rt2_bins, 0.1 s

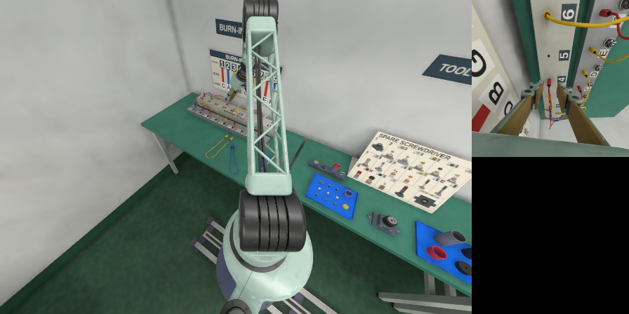R 740 -800 940, 49 2 -87, 13 99 9, 38. Base. Camera 23 147 1648, 36 -52 -78, -82 -57 0

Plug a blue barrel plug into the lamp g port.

0 125 129 146 128 128 129 200 128 128 128
